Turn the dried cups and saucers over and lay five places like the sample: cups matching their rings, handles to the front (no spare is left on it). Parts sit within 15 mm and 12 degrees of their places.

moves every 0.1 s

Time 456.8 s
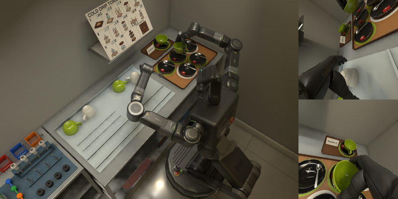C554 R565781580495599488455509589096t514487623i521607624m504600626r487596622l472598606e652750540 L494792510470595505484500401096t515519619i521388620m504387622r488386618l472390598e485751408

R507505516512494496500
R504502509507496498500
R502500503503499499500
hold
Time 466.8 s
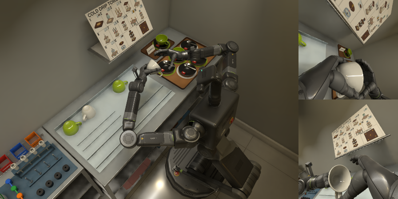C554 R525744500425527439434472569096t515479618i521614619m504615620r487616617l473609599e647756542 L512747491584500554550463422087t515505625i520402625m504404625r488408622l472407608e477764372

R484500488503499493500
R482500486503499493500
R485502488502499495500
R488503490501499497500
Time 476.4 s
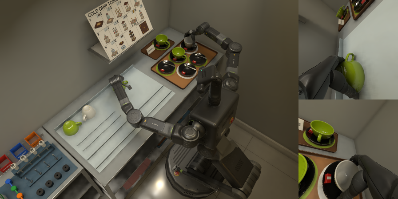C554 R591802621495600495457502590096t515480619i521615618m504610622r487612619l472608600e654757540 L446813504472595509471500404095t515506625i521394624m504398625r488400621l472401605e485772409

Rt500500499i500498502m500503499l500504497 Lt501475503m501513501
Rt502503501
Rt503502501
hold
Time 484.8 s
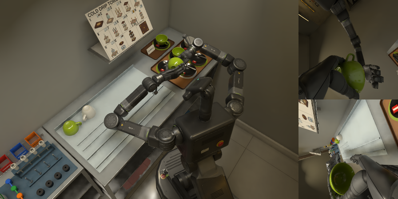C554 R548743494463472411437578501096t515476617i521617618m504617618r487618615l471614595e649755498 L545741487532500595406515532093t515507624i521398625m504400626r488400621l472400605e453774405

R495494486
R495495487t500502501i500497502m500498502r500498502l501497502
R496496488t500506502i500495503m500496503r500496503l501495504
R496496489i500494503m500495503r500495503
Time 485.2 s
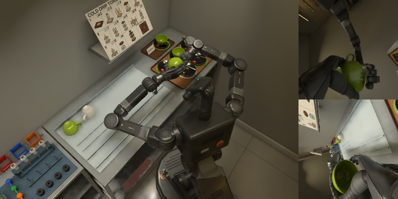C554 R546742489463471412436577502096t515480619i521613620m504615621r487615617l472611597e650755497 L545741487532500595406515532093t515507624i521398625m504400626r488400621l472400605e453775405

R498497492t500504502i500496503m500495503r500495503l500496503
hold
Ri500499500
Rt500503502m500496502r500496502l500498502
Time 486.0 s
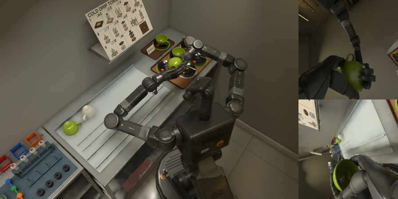C554 R546741488463471412436577502096t514485622i521613621m504605625r487605621l472600604e650755497 L545741487532500595406515532093t515507624i521398625m504400626r488400621l472400605e452775405

Rm500495500r500494500l500496502
Rt501508503i500495502m500499500r500498500l500502499
Rt500521505i500489504m500497501
Rt500532506i499484505m500494501
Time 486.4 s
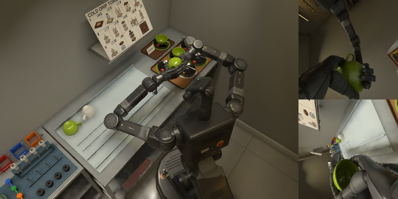C554 R546741488463471412436577502096t515488623i521611621m504604625r487602622l473600605e650755497 L545741487532500595406515532093t515508624i521398625m504401626r488400621l472400605e452774405

Rt500532505i499484505m500491501
Ri499483505m500490501
Rt501528504m500489501
Ri500482505 Lt499483503i499510502m500508501
Lt500494501i500503501m500503500
Lt500501500i500499500m500499500
Lt500501500i500499500m500498500r500498500l500499499
Lt500501500i500499500m500497500r500497500l500498499
Lt499499500i500499500m500497500r500496500l500497499
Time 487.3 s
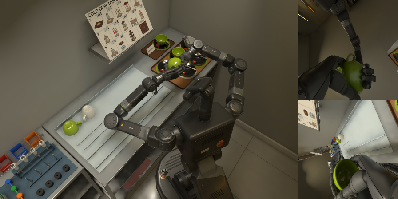C554 R546741488463471412436577502096t514491624i521611621m504605626r487602622l473600605e650755497 L545741487532500595406515532096t517513623i522395625m504399626r488399621l472400604e452774404

R500499498 Lt499502499i499496498m500494498r500493499l500495497
Lt498505497i499490495m500492497r500490497l500493495
Rt500526504 Lt498507496i499489494m500493497l499491494
Lt499504497i500489494m500495498r500496498
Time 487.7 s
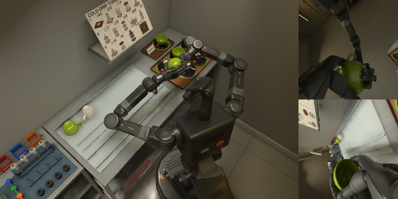C554 R546742488463471412436577502096t514491624i521611621m504605625r487602622l473600605e650755497 L545741487532500595406515532096t515517621i521390622m504391624r488389619l473395602e453774405

Lt502501500i500495497
Li500498499
Lt501499501
Li500499499
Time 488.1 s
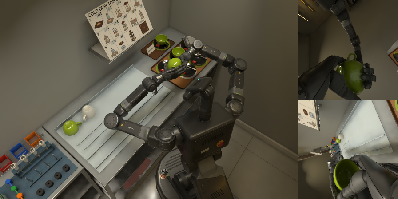C554 R546742488463471412436577502096t513491624i521611621m504605625r487602622l473600605e650755497 L545741487532500595406515532096t517518620i521388622m504389623r488388619l472392600e453774405

Lt498499500
hold
R501499500 L500499497t499501499i501494497m500499499r500499500l500497498
R503501506 L497497490t498506496i501490494m500494496r500494497l501496497
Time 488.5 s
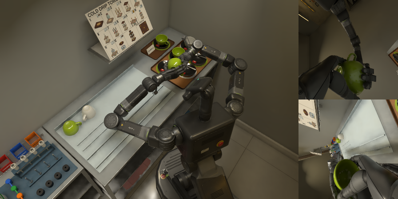C554 R546742488463471412436577502096t513491624i521611621m504605625r487602622l473600605e650755497 L545741487532500595406515532096t515517620i521390623m504388623r488388618l472391599e452774404

R506503512501500500500t502526504i499482505m501488501 L493494483l500496497
R507504516501500499500 L488495479499499500500t500504497i500492495r500496497l500496497
R506505516502501497500 L484498479497499500500t501498501i500501499m500502501r500502501l500501500
R504506517505503494500e498491499 L476503480495497500500i500502500
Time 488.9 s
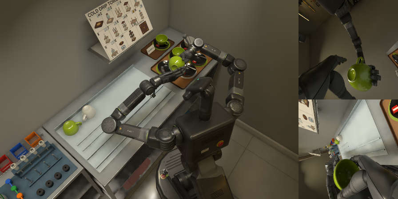C554 R548744495462474411438578503096t514491624i521611621m504605625r487602622l473600605e649755497 L540740479531502595406516531096t515522617i521385620m504383619r488383616l472387596e449774396

R502507517508504492500 L468507481493496501500i500502500
R501507517510504490500 L460512481490494501500t501499501i500498498
R499509517511505487500 L455517482488493501500i500497498l500500501e492499449
R499509518511506486500 L453518482487493501500i500496497e495496447
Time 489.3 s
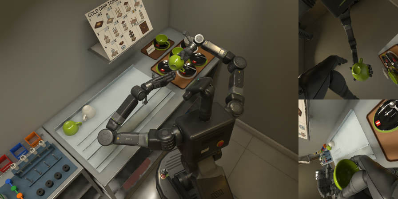C554 R548749503454492412451585518096t514491624i521611621m504605625r487602622l473600604e647749497 L524746471523515596404518521096t515520619i521391623m504386621r488385617l472389597e446775377

R499508518512506486500 L453518483487493501500i500496497e499494450
R499508518512506487500t502524503 L453518483487493501500i500496497e502490452
R499509518512506487500 L453518483487493501500
R499509518512506486500 L454518483488492501500t499500500
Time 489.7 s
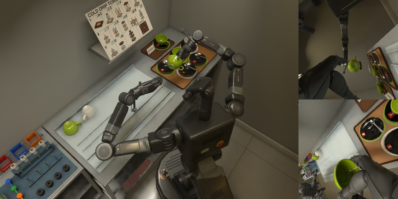C554 R547754511447517417470588537096t515493624i521611621m504605625r487602622l473600604e643742496 L503755464514533593402520507096t516520619i520391623m504386621r488385617l472389598e447771356

R499509518512506486500 L454518483488492501500
R499509517512506486500 L453518483487493501500
R499509517512506487500 L453518484487493501500i501496497
R498509518512506487500i499481505m500487501 L453518484487492501500i501496497
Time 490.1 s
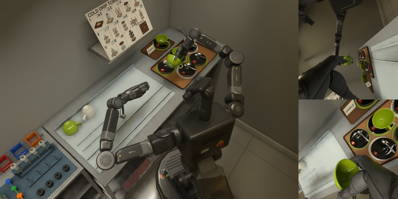C554 R546759519446542427492584554096t515493624i521611621m504605625r487602622l473600604e637736495 L483763456504549587402520493096t515520619i521391623m504386621r488385617l472389598e451762341

R498509518511506487500e480484496 L454518484487492501500i501496497
R498509517511505486500 L454518483487493501500i500496497
R498509517512506486500 L454519483487493501500i500496497
R498509517512506486500 L453518484487492501500i500496497
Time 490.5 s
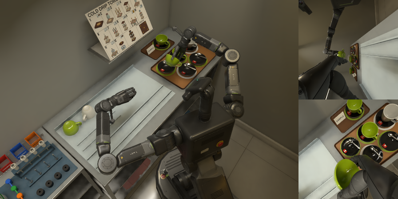C554 R544765527451564440512573568096t515492624i521610621m504604626r487602622l473600604e629730493 L463772449495564576404517480096t515520619i521391623m504386621r488385617l472389598e454758336

R498509517512506487500 L454518484487492501500i500496497
R498510517512506487500 L454518484487493501500i500496497
R498510517512506486500 L454519484487493502500i500496498
R498510517512506486500t500523503m501488501 L454519484487492502500
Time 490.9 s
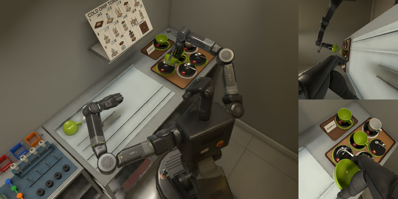C554 R543770536461582457531556577096t515492624i521610621m504604626r487602622l473600604e619727491 L442781441487577562406511467096t515520619i521390623m504386621r488385617l472389598e453758337

R498510517512506486500 L453518485487492501500
R498510517512506487500 L453518485487493501500
R497511517512505487500 L456518485488493501500
R497511517512505486500 L466513488490494501500
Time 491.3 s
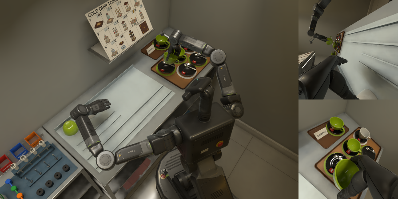C554 R542776544476594475547534582096t515492624i521610622m504604626r487602622l473600604e608727489 L422790434481587545410504456096t515520619i521390623m504386621r488385617l472389598e450765344

R498511517512506486500 L478508492493496501500
R498510517512506486500e466518494 L490503496
R498511516512506487500t499523503e466522496 L498499499499499501500
R498508512510504490500e471521496 Le500498500
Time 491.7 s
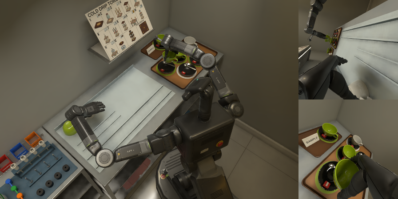C554 R541781552494600494558509581096t515492624i521610622m504604626r487602622l473600604e594733486 L415793431479590539412501452096t515520619i521390623m504386621r488386617l472389598e449768347

R499505508506503493500e479518495
R501500503503502497500 L502497499
hold
hold
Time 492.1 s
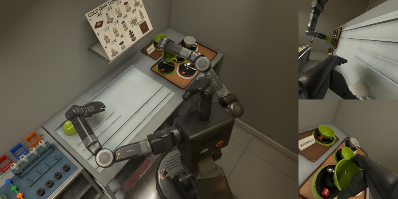C554 R540783555500600500561500580096t514492624i521610622m504604626r487602622l473600604e589738485 L416793431479590539412500452096t515520619i521390623m504386621r488386617l472389598e449767347

hold
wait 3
R503498499 L502497500
hold
hold
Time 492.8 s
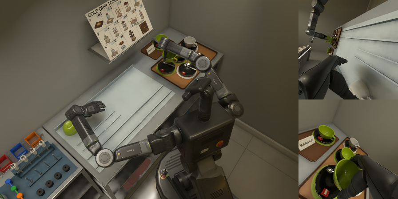C554 R541783555500600500561500580096t514492624i521610622m504604626r487602622l473600604e589737486 L416792432479590539412500452096t515520619i521390623m504386621r488386617l472389598e449767347

hold
R500510500 L489508509t500499500m500501501r500501501
R499522501500500499500e497521505 L477517519
R497530502e497527506 L473522525
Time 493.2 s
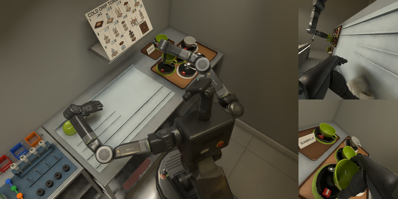C554 R540789555501600499560500580096t514491624i521610622m504604626r487602622l473600604e589741487 L409797437480590539412501453096t515519619i521390623m504387622r488386618l472389598e447772354

R498529502500500499500e496526506 L474521525500500501500
R499525501e496522503 L480521520
R500521499e496520503 L485521514t500498502i500505502m500503502r500504502l500507505
R501514499e495514501 L489521509500500501500t500496503i500508503m500505503r500506503l500509506
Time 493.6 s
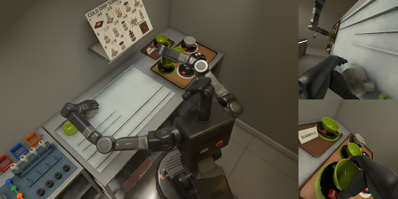C554 R539800556502600500560499580096t514491624i521610622m504604626r487602622l473600604e589750489 L401807445479590539412501453096t515518620i521393624m504388623r488388619l472393600e446776370

R501509499e495511500 L492521506t500495503m500505503r500506503
R501504499e496507500 L495515504t500493503i500505501m500506502r500506502
R502505498e497507501 L498511503t500493502m500506501r500505501l500503502
R503504499e497506500 L499505501i500499500r500505500l500504502
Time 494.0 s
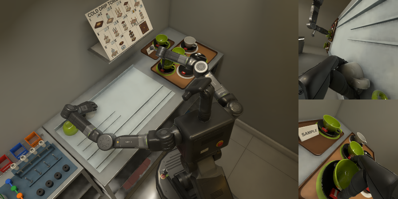C554 R539803556502600500560499580096t514491624i521610622m504604626r487602622l473600604e589753490 L398813447479590539412500453096t515511623i520402626m504396625r488396622l472399604e446778375

R502503499t500517503i500487504m500491501e496506500 Lt500501500i501495499m500505500r499504500
R502502499t500506501i500496501m500497500l500501500 Lm500505500r499504500
Rt500499500i500501500m500501500 L502499500m500505500r500505500l500501501
R502501499i499501499m500501500r500502500 Lm500505500
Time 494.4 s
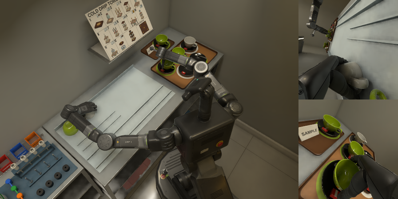C554 R539804556502600500560499580096t514489623i522612621m504605625r487602622l473601604e589754490 L398814446479590539412500453096t515512623i521397625m504402625r487402622l472402606e446779376

Rt500499500i499501499m500502500r500503500l500502499 Lm500505500r500505500l500502501
Rt500500501i499501499m500502499r500503500l500502499 Lm500505500r500505500l500505502
Rt500497499i500506496m500506497r500507498l500506497 Lm500505500r500505500l500505502
Rt500487493i500512491m500511493r500512494l500510493 Lm500505500r500505500
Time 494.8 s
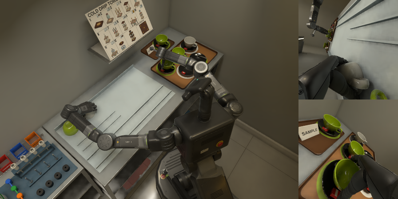C554 R539804556502600500560499580096t514483621i521616618m504609624r487608621l473604602e589754490 L398814446479590539412500453096t515512623i521397625m504407625r488408622l472408608e446778375

Rt498488492m500509494r500509495 Lt500490503i499507502m500502500r500501500l500499500
Rt497490493i500505497m500506497r500507496 Lt500478504i499513503m500504500r500499500
Rt500497497i500498501 Lt501469504i499517503m500507500
Rt502501501i500496504l499504497 Lm500511499
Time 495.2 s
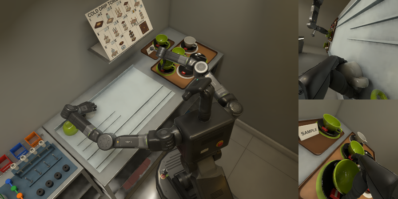C554 R539804556502600500560499580096t513473614i521622613m504617619r487617616l473611598e589754490 L398814446479590539412500453088t515506625i521401626m504405625r488408622l473407608e446778375

Rt503503503i500495504 Lt501473503i500518501m500515499r500502500l500501500
Rt502504503i500495504 Lt501474503
Rt500503501
Rt500502500 Li500516502m500513499
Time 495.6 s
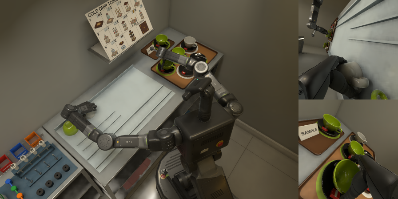C554 R539804556502600500560499580096t515477617i521617618m504617619r487618616l472614595e589754490 L398814447479590539412500453088t515507625i521402626m504406625r488409622l473411609e446778375

hold
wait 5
R502498499
R502491499
R502482498
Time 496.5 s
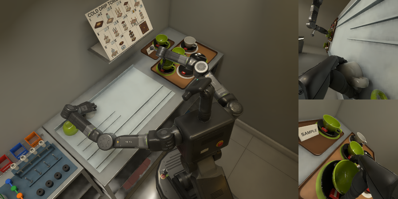C554 R539802556502600500560499580096t515477617i521616618m504617619r487618616l472614595e589754490 L398814447479590539412500453088t515507625i521402626m504406625r488410622l473412609e446778375

R504471496
R506465493500501501500t500501501i500498502m500497502r500497501l500498502 L502498499t500474503i499517502
R507466488498502505500t500502501i500498501m500498501 L504492497
R506471483496502509500t500509504i500495502m500496501 L507485494
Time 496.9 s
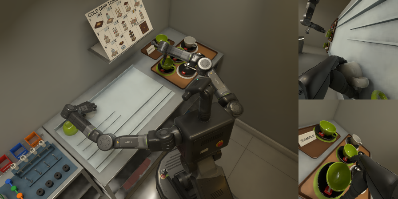C554 R540789552497600498562503579096t515479618i521614619m504615621r487615616l472612596e593746490 L398812446479590539412500453088t515507625i521402626m504406625r488410622l473411609e446778375

R506477478495503513500t500502501i500498501m500499500 L514478488
R504481474494504516500t500504502i500497502m500498501 L521475482
R503483473493504518500t500507502i500495502m500497501 L527475478
R503483473492504518500t500498499i500501500m499500500 L531476477
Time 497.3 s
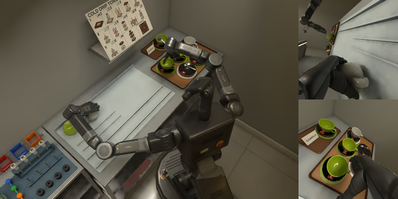C554 R541781542474596490562525574096t515486621i521609622m504612621r487615617l472612597e608741495 L407803439479590539412500453088t515507625i521402626m504406625r488410622l473411609e447776361

R503485473492504518500i500503498m500502499 L534477480500500497500
R503486474492504518500 L535477486499499494500
R503486474492504518500t500497499 L537477495498497491500t499475503i500518502m501513499
R503485473492504518500 L540477503498496489500
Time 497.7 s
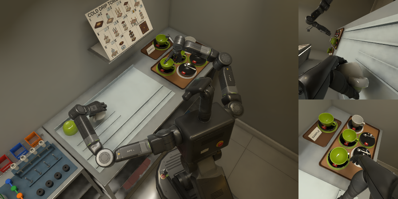C554 R541775530450585482557548566096t515480619i521613619m504615620r487615617l472612597e622742497 L423794435486592537414507450088t515507625i521402626m504406625r488410622l473411609e449769348

R502485473493504518500 L542477511498495486500
R502485473493504518500 L542477516497495484500
R502486473493504518500 L544478520497494482500
R502486473492504517500 L544478521497494482500e497505512
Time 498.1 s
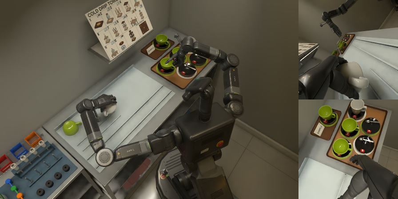C554 R540769519429567478546568557096t515480619i521613619m504615620r487615617l472612597e634745498 L441786442505594533422524443088t515507625i521402626m504406625r488410622l473411609e448770349

R502486473492504517500 L544478521497494482500
R502486473493504518500 L544478520497494482500
R502486472493504518500e525510497 L545479520496494482500
R502486472493504518500e524509496 L545479520497494482500
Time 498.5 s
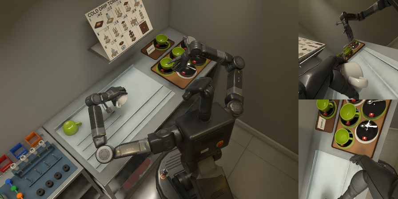C554 R540762507413544477530584546096t515480619i521613619m504615620r487615617l472612597e645750498 L460777451527592530435540435088t514507625i521402626m504406625r488410622l473411609e447772354

R502486473493504518500 L544479521497493482500
R501487472493504518500 L544480520497493482500
R501486472493504518500 L544479520497494482500
R501486473493504518500 L544480520497494482500
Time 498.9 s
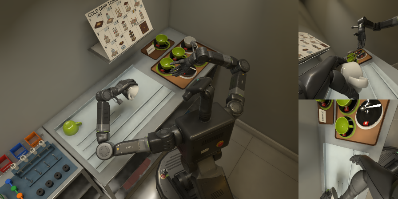C554 R540755496404517480509593535096t515480619i521613619m504615620r487615617l472612597e654754496 L479769461547583529454552428088t514507625i521402626m504406625r488410622l473410609e446775360

R501486472493504518500 L544480520497494482500
R500487473493503517500 L544480520497493482500
R500490479495502513500 L544479520497493482500e500502520
R501493486497502509500 L544480520496494483500e499500520
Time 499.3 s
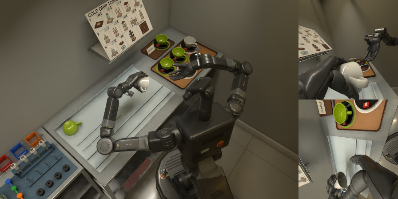C554 R540750486401495484491596527096t515480619i521614619m504615620r487615617l472612597e659758494 L497760470564570531475557422087t514507625i521402626m504406625r488410622l473410609e446778368

R501496492 L545480520497494482500t501476503
L545481520497493482500
L544481520497493482500
L542482519497493483500
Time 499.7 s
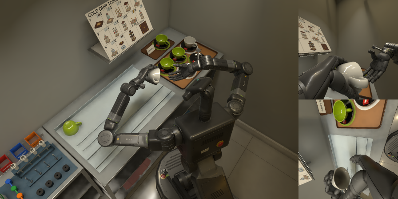C554 R540750485401492485489596526096t515480619i521614619m504615620r487615617l472612597e660759494 L516752479578553534498557418088t514507624i521402626m504407625r488410622l473410609e446777379

L534485514498495487500
L523489509499497491500
L511494504499498496500
hold
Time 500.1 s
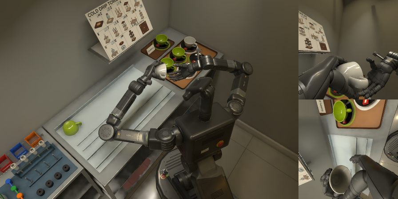C554 R540750485401493485489596526096t515480619i521614619m504615620r487615617l472612597e660759494 L525749483582544537507555417088t514507624i521402626m504407625r488410622l473410609e447774386

hold
L500499499
Lt502476503i499518501
hold
hold
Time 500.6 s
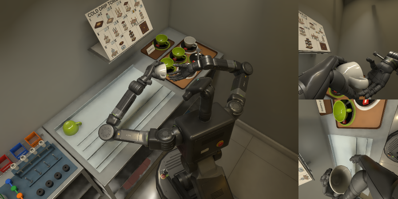C554 R540750485401493485489596526096t515480619i521614619m504615620r487615617l472612597e660759494 L525749483582545537508555417088t515508624i521403626m504407626r488410622l473410609e447774386

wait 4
R500499499
hold
hold
hold
R492498497500501498500
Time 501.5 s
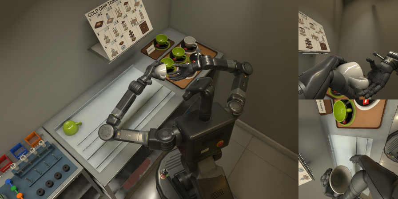C554 R539750485401493485489596526096t515480619i521614619m504615620r487615617l472612597e660759494 L525749483582545537507555417088t515508624i521404626m504408625r488410622l473409609e447774386

R483498494500502496500
R480498493500503496500
R483498495500502497500e480488505
R487498497
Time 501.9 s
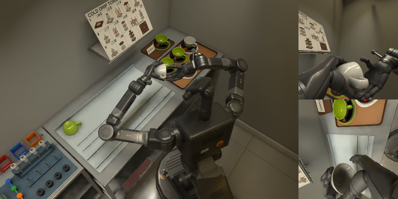C554 R531749483401498488495596526096t515480619i521614619m504615620r487615617l472612597e651754497 L524749483582545537508555417088t515508624i521404626m504408625r488410622l473409609e447774386

R489498498t500503502i500499501m500498502r500499501l500498501
R489499498t500505503i500497502m500495503r500497503l500496503
R490498498t500506503m500495503r500497503l500496503
R494499498t500506503i500496503m500494503r500495503l500495503
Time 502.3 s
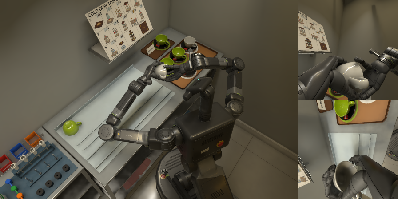C554 R527749483401498488495596526096t515485621i521611621m504610623r487612619l472608600e645753498 L524749483582545537508555417088t515508624i521404626m504408625r488410622l473409609e447773386

Ri500496503r500495502l500496503
Rt500502501i500497502m500499501
Rt500506502i500495502m500497501r500493501l500496503
Rt500508502
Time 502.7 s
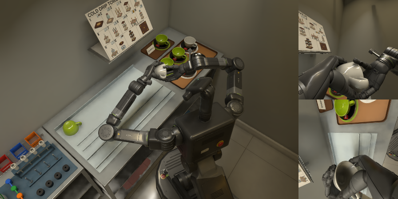C554 R527749483401498488495596526096t515487623i521608623m504607625r487605621l472603603e645753498 L525749483582545537508555417088t515508624i520404626m504408625r488410622l473409609e447773386

Rt500508503i500495502m500496501r500495501l500496502
Rr500497500
Lt501482504i500512502m500508500l500499500
Lt500494502i500504501m500503500
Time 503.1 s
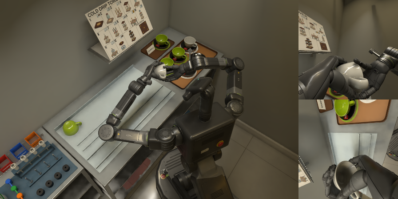C554 R527749483401498488495596526096t515487622i521607624m504604626r487601621l472600604e645753498 L524749483582545537508555417089t514509624i520403626m504407626r488410622l473409609e447773386

Rt501508503 Lt501500500i500499500m500499500r500499500
Rt500508503 Lt501500500i500499500m501499500r500498500l500499500
L502499499500500500500t501501500i500498500m501498500r500497500l500498499
Lt501501500i500498500m500498500r500497500l500498499
